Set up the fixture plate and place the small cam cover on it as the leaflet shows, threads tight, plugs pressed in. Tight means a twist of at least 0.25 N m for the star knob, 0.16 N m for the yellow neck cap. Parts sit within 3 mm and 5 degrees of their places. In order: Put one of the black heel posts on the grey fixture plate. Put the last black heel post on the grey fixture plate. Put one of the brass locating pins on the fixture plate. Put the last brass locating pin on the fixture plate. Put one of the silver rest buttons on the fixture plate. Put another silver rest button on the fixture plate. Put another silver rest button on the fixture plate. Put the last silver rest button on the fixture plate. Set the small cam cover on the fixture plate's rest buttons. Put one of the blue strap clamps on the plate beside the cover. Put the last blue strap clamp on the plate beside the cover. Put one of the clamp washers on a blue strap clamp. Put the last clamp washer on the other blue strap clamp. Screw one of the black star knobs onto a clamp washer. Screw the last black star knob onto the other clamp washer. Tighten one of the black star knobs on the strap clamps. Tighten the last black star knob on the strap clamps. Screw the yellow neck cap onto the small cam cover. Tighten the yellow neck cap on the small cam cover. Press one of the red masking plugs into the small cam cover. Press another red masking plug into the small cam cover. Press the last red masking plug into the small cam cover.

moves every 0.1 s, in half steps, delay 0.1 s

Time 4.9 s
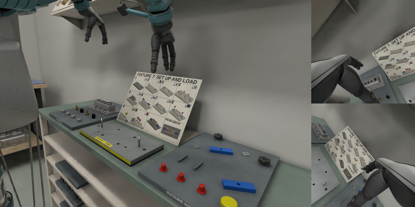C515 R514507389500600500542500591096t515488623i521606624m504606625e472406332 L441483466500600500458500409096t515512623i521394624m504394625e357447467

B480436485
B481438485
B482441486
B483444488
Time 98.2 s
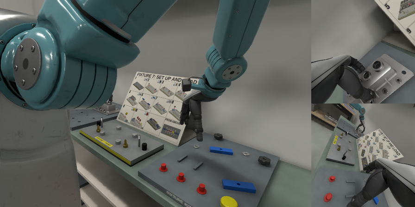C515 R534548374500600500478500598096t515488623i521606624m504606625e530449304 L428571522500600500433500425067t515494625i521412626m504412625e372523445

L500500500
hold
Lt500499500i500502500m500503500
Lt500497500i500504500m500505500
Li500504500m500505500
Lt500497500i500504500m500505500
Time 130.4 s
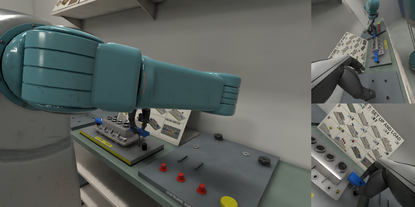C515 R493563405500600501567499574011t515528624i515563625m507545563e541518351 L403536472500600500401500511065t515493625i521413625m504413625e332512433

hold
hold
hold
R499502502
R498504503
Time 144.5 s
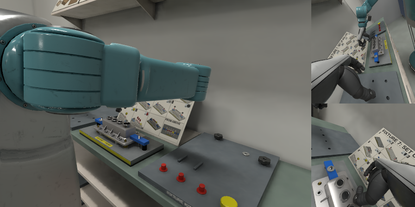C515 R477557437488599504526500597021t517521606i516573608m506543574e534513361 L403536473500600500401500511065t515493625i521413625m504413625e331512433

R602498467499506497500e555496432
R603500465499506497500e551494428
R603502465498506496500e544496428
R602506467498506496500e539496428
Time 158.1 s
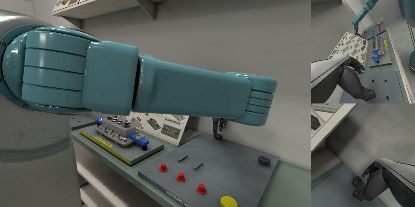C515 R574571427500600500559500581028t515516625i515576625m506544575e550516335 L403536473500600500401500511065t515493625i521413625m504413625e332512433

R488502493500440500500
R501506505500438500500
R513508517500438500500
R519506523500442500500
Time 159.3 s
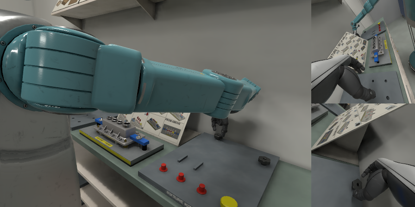C515 R576573430501600500476500597028t515516625i515576625m506544575e541517352 L403536472500600500401500511065t515493625i521413625m504413625e332512433

hold
hold
R501508498
R502518497
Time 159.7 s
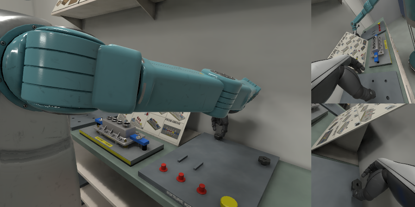C515 R576573430500600500476500597028t515516625i515576625m506544575e540518353 L403536472500600500401500511065t515493625i521413625m504413625e332512433

R502522497
R501520498
R500512500
hold
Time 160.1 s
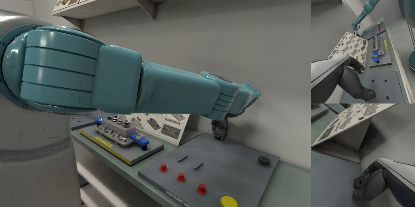C515 R576577429500600500476500597028t515516625i515576625m506544575e539519354 L403536473500600500401500511065t515493625i521413625m504413625e332512433

hold
Rt500503500i500498500
Rt500506500i500495500
hold
Rt500505500i500496500
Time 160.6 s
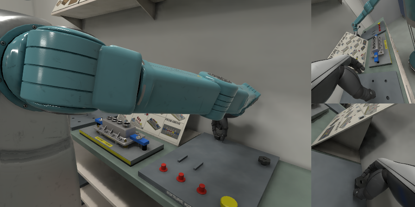C515 R576577429500600500476500597023t515520625i515573625m506543575e539519354 L403536473500600500401500511065t515493625i521413625m504413625e332512433

Rt500505500i500496500
Rt500505500i500496500
Rt500502499i500498500
Rt500507498i501493499m500500498
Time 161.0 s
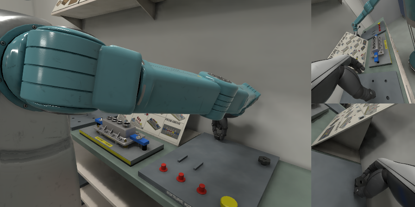C515 R576577429500600500476500597019t515524625i515571626m506543574e539519354 L403536472500600500401500511065t515493625i521413625m504413625e332512433

Rt501512497i502488497m500500497
Rt501512497i502487497m500500497
R500498500t501513497i501486497m500500497
R500492500i501487497m500500497
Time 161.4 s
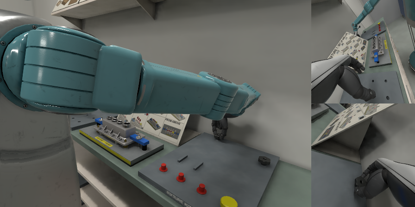C515 R576577429500600500476500597017t515525624i516570625m506544571e539519354 L403536473500600500401500511065t515493625i521413625m504413625e332512433

R498482499m500500497
R485466489500494500500m500500497
R470452476500486500500
R452442468500480500500m500500497
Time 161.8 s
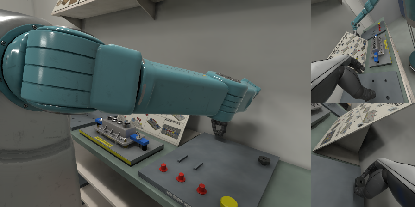C515 R574572428501600500473500596017t515525624i515570625m506544567e542518349 L403536473500600500401500511065t515493625i521413625m504413625e332512433

R433438468501478503500e534478432
R418440474501476503500m500500497
R412446481499474502500
R406454492499474502500
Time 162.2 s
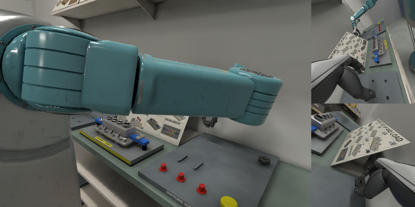C515 R557558422501600500455500589017t515525624i515570625m507544564e550514333 L403536472500600500401500511065t515493625i521413625m504413625e332512433

R402460499499474502500m500501499
R399468504499474502500
R398474508499474502500e494490518
R398480513499476502500e491490527
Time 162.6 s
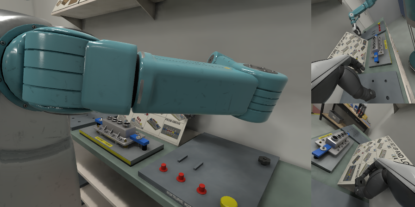C515 R538551422501600500441500581017t515525624i515570625m506545563e550513334 L403536472500600500401500511065t515493625i521413625m504413625e332512433

R397484515500476500500e487494534
R397488519502476501500e482498543
R397492522501476503500e477500552
R399496523499474502500e473500556
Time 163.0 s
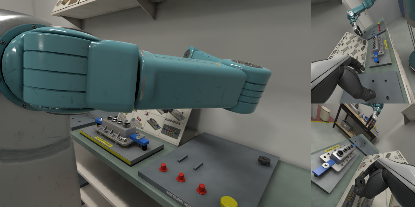C515 R513548426500600500426500567017t515525624i515570625m506545563e547511344 L403536472500600500401500511065t515493625i521413625m504413625e332512433

R398498524500474500500
R399500527500476500500
R399504527500476500500
R401508528502476501500
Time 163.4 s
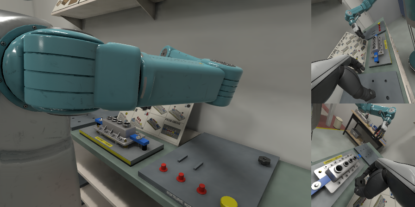C515 R491548432501600500414501552017t515525624i515570625m506545563e538512357 L403536472500600500401500511065t515493625i521413625m504413625e332512433

R400510530502476501500e443500562
R400510533500476500500e435498562
R402512534500476500500e426504561
R402518534502476501500e420506558
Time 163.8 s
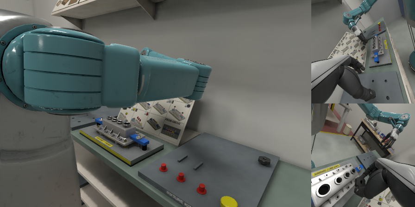C515 R472550438500600500407501537017t515525624i515570625m506545563e528512367 L403536472500600500401500511065t515493625i521413625m504413625e332512433

R405522533502476501500e414504552
R411526530500476500500e411498546
R421528528500480500500e415488539
R446526522502486501500e437486526
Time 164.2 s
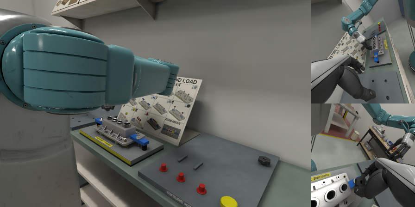C515 R452555445500600499402500520017t515525624i515570625m506545563e510512379 L403536473500600500401500511065t515493625i521413625m504413625e332512433

R470522513502490501500
R488512505
hold
R499500502
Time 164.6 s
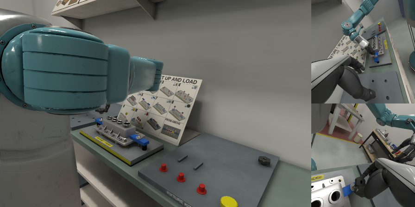C515 R446559448500600500401500514017t515525624i515570625m506545563e499511383 L403536472500600500401500511065t515493625i521413625m504413625e332512433

hold
R500500500
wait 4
R500502500
R500506500
R501510503
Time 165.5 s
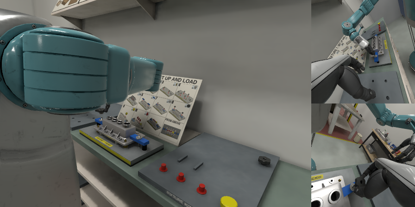C515 R446559448500600500401500514017t515525624i515570625m506545563e499512383 L403536473500600500401500511065t515493625i521413625m504413625e332512433

R501512503
R500510500
R500508500
R500508500
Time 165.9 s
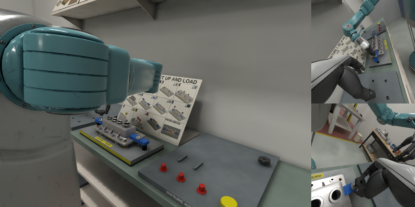C515 R446562448500600500401500514017t515525624i515570625m506545563e499513383 L403536473500600500401500511065t515493625i521413625m504413625e332512433

R500510500
R500510500
R500508500
R498508499
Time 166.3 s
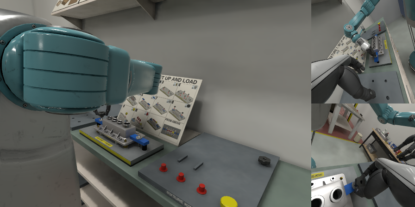C515 R446563448500600500401500514017t515525624i515570625m506545563e498514383 L403536473500600500401500511065t515493625i521413625m504413625e332512433

R500510500
R500508500
R500504500
R500502500
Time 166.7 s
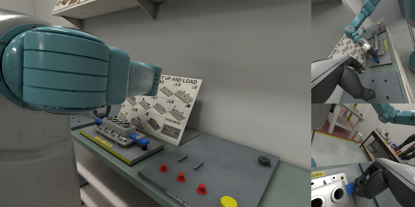C515 R446565448500600500401500514017t515525624i515570625m506545563e498515383 L403536473500600500401500511065t515493625i521413625m504413625e332512433

hold
hold
R502502501499538497500
R502502501499576497500e575478478
R502502501500586500500
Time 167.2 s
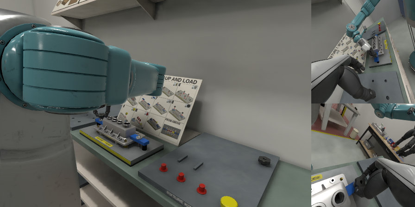C515 R446565448501600500405501532017t516525624i515570625m506545563e501515382 L403536472500600500401500511065t515493625i521413625m504413625e332512433

R502502501502580501500
R500498500502560501500
R501490498501530503500
R502486501
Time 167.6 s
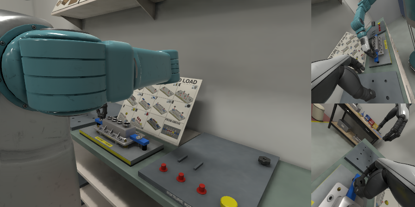C515 R446565448501600500432500574018t515525624i515570625m506545563e511506379 L403536472500600500401500511065t515493625i521413625m504413625e332512433

R502486501500500500500
R500488500
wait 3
R500494500
R500496500e500492500
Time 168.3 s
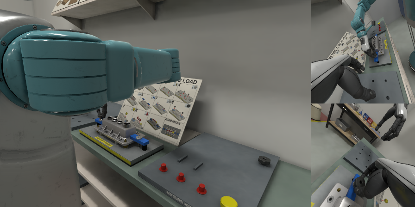C515 R446565448500600500433500574017t515525624i515570625m506545563e512505379 L403536473500600500401500511065t515493625i521413625m504413625e332512433

hold
R500496500
hold
hold
R500498500500532500500e501494498
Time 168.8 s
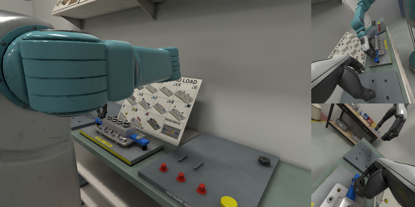C515 R446565448500600500433500574017t515525624i515570625m506545563e511505379 L403536473500600500401500511065t515493625i521413625m504413625e332512433

R500498500500562500500e500506500
R502496501500578500500
R502498501500590500500e472518512
R501498503501598498500e454544515
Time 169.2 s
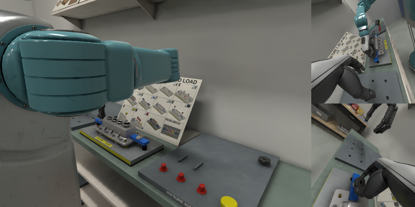C515 R446565448500600499464500593017t515525624i515570625m506545563e511505379 L403536473500600500401500511065t515493625i521413625m504413625e332512433

R503496502500600500500
R503498502500600500500
R503498502501598498500
R502496501501580498500
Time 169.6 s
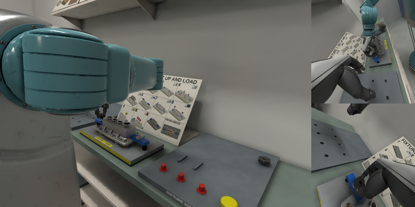C515 R446565448499600499536501593018t516524624i516569625m506545563e498512383 L403536473500600500401500511065t515493625i521413625m504413625e332512433

R503496499501542498500
hold
hold
hold
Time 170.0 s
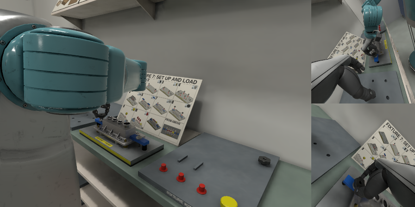C515 R446565448500600500567500574018t515523624i516569625m506545563e488513385 L403536473500600500401500511065t515493625i521413625m504413625e332512433

Lt500501500
Lt500504500i499495501m500511497
Lt500511500i497489500m501530484
Lt500515499i495486499m501538465
Lt500514498i496487498m502528456
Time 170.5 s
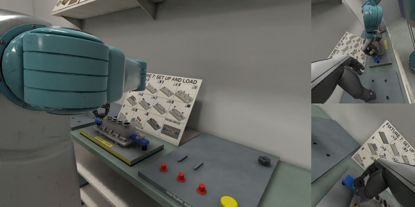C515 R446565448500600500567500574018t516523624i516569625m506545563e488513385 L403536473500600500401500511065t515498625i520407626m504428620e332512433

Lm501512469
hold
Lm500501496
Lm500500498
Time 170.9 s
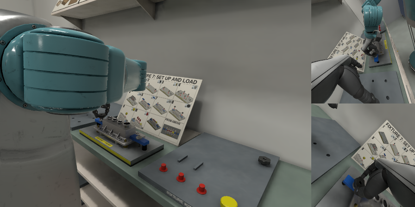C515 R446565448500600500567500574018t516523624i516569625m506545563e488513385 L403536473500600500401500511071t515512623i516396624m506457575e332512433

hold
R500500500500500500500
hold
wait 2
R500500500500500500500
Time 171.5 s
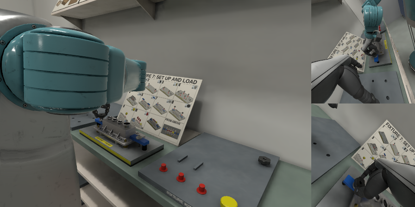C515 R446565448500600500567500574018t515524624i516569625m506545563e488513385 L403536473500600500401500511071t515512623i516396624m506456574e332512433

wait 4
R502498501500498500500t501507499i501494499 Lt500489501i499506501
R504496500500496500500t500499500i500499500 Lt500484501i499512501
R504496500500496500500i500501500 Lt500484501i500512500
Rt500499500i500502500 Lt500486500i500507499
Rt499499500i500503500 Lt500487500i500508499
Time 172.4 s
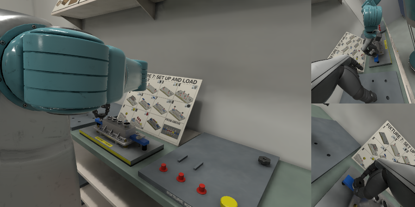C515 R446564448500600500566500575021t516521625i516569625m506545563e489513385 L403536473500600500401500511050t515497624i515408626m506456574e332512433

R500498500t499498500i500503500 Lt500494500i500512500
R500488500t500495500i500505500m500499504 Lt500496500i500505500
R504478498m500498507 Lt500498500i500505500
R528474488500496500500t500498500i500503500m500499507 Lt500496500i500505500m500500499
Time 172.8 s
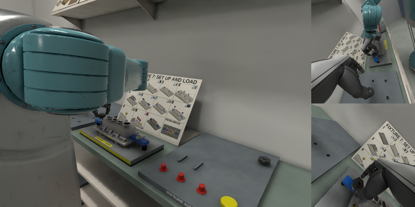C515 R447563448500600500566500575027t515517625i516574625m506544565e490511385 L403536473500600500401500511034t515486624i515419625m506456574e332512433

R555476476500492500500m500500506 Lt500501500i500502500m501500500
R583482465500490500500m500501504 Lt500496500i500505500
R597488459498490499500m500501503e609490463 Lt500501500i500499500
R603492458498490499500e608490453 Li500499500m499500500
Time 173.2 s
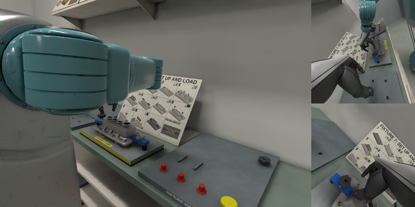C515 R457558444500600501562500579028t515516625i516576625m506543572e503510382 L403536473500600500401500511030t515485624i515423625m507456574e332512433

R603496458498488499500e605494443 Lt500501500m499500500
R603498458500488500500e601496433
R604500456500488500500e594496425 L503500499500498500500
R606500457497488501500 L514500492500488500500
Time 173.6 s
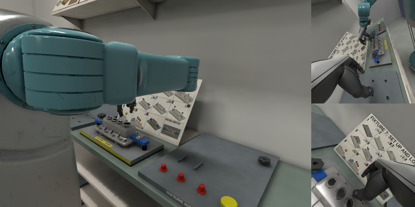C515 R482557433500600501554499584029t515516625i516576625m506544574e531509366 L403536472500600500401500511030t515485624i515422625m506456574e331512433

R605500459497490501500 L526502483500474500500
R603502458500490500500 L542504476500460500500
R601504457500488500500e560496403 L555504469500448500500
R604506456498488499500e553494399 L561506466500442500500
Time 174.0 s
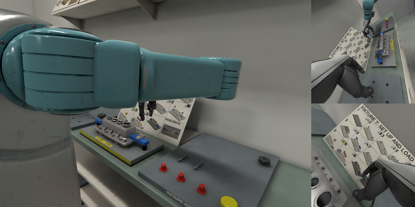C515 R502557425500600501548499588029t515516625i516576625m506544574e543509351 L409536469500600500400500493030t515485624i515422625m506456574e330512432

R604506456498488499500e541496401 L562508464501440498500
R603504458500490500500e532500401 L562514464499440497500
R603504458500490500500e524496406 L562516464498440499500
R603508458500488500500e517496411 L562518464500438500500
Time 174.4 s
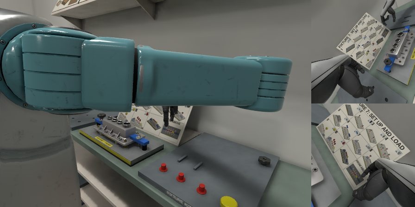C515 R524558415500600500540500592029t515516625i516576625m506544574e552508329 L422538462500600500413500452030t515485624i515422625m506456574e334512434

R605508459500488500500 L561522466501438498500
R603508458500490500500 L558526467501438498500
R603510458500490500500 L555534469500440500500
R605510459500488500500 L551542472500440500500
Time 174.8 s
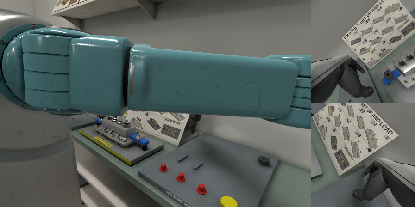C515 R549560405500600500531500595029t515516625i516576625m506544574e554508308 L436544453500600500448500415030t515485624i515422625m506456574e356518443

R603512458500488500500 L544550475500440500500e598510515
R601514457500488500500 L533554480500444500500e579492511
R603514458500488500500 L521550487500450500500e563488506
R602518459498488499500 L510540494500462500500e543496502
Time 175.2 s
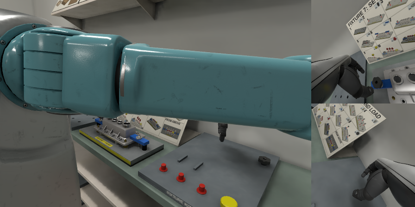C515 R572563395499600500522500597029t515516625i516576625m506544574e554508301 L445555448500600500487500401030t515485624i515422625m506456574e374519446

R599522460499488497500 L505528499500476500500e523498500
R592526461501488498500 L502524501e509498501
R583528465500490500500 L500524500500498500500e500498500
R560528477498492499500 L498526499e497498501
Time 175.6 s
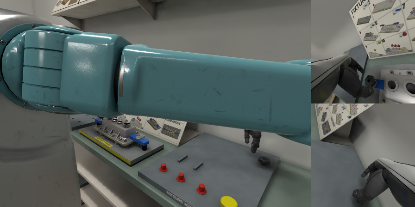C515 R590567388500600500515500599029t515516625i516576625m506544574e554510302 L446561448500600500503500400030t515485624i515422625m506456574e377519446

R532526488 L497524501e497498501
R513516494501498498500 L499514502e497500501
L500504500
R500500500
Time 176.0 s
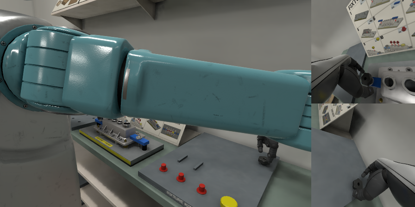C515 R599572384500600500511500599029t515516625i516576625m506544574e554513306 L446565448500600500503500400030t515485624i515422625m506456574e377518446

hold
hold
hold
hold
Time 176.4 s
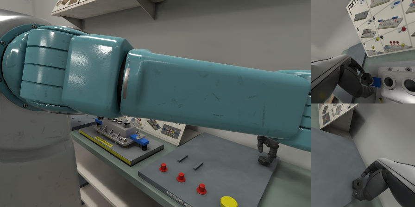C515 R599572384500600500511500599029t515516625i516576625m506544574e554513306 L446565448500600500503500400030t515485624i515422625m506456574e377518446

R503510502
R505520503500498500500
R503524502
R502522501
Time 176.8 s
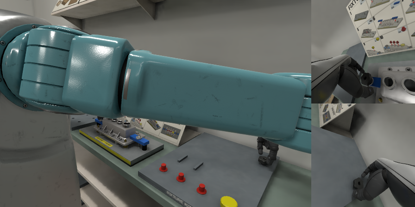C515 R599576385500600500510500600029t515516625i516576625m506544574e554514307 L446565448500600500503500400030t515485624i515422625m506456574e377518446

R500514500
hold
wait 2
Rt500506500i500495500
hold
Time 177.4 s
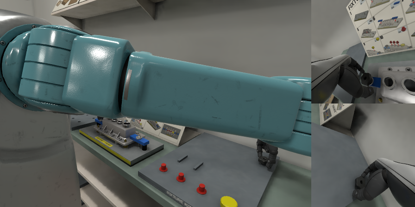C515 R599577385500600500510500600027t515518625i516575625m506544574e554515308 L446565448500600500503500400030t515485624i515422625m506456574e377518446

Rt500506500i500495500
Rt500505500i500495500
Rt500505500i500495500
Rt500503499i500498499
Rt500507498i500493498m500500499
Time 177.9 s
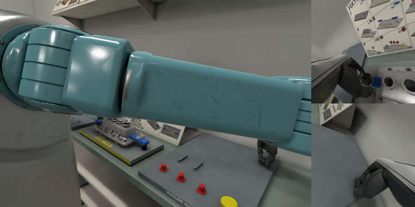C515 R599577385500600500510500600019t515523625i515571626m507544574e554515308 L446565448500600500503500400030t515485624i515422625m506456574e377518446

Rt500512497i501488497m500500497
R500496500t501513497i502487497
R500488500t501513497i502487497m500500497
R492476502500488500500m500500497
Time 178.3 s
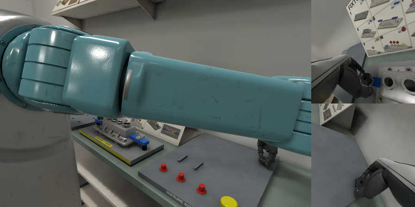C515 R599577384500600500510500600018t515524624i515570625m507544571e554515308 L446565448500600500503500400030t515485624i515422625m506456574e377518446

R476462505500470500500m500500497
R456458509500454500500m500500497
R437460512498442499500
R425466514500436500500m500500497e502488517
